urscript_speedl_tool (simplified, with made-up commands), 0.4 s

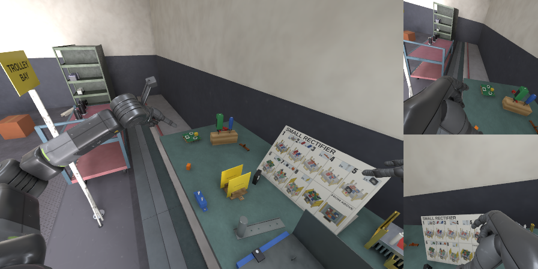R 461 277 303, -27 64 72, 93 0 36, 54, tips 15 0 124, 15 94 125, 6 44 74, -10 40 66, -21 39 59. L -141 277 577, 58 64 50, 66 0 -76, 72, tips 15 12 123, 15 -106 124, 6 -44 74, -10 -40 66, -21 -39 60. Base. Head 24 31. Camera 658, 0 51 86, 100 -1 0

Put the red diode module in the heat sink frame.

right: speedl(in_tool([0.000, -0.003, -0.003, 0.00, 0.01, 0.00]), a=5)
right: rq_move(110)
right: set_thumb([0.000, 0.000, 0.000])
right: set_index([0.000, 0.000, 0.000])
right: set_middle([0.000, 0.000, 0.000])
right: set_ring([0.000, 0.000, 0.000])
right: set_little([0.000, 0.000, 0.000])
left: speedl(in_tool([-0.001, 0.001, -0.004, 0.00, 0.00, 0.01]), a=5)
left: rq_move(65)
left: set_thumb([0.000, 0.000, 0.000])
left: set_index([0.000, 0.000, 0.000])
left: set_middle([0.000, 0.000, 0.000])
left: set_ring([0.000, 0.000, 0.000])
left: set_little([0.000, 0.000, 0.000])
set_base([0.028, 0.170, -0.286])
set_head([0.00, 0.00])
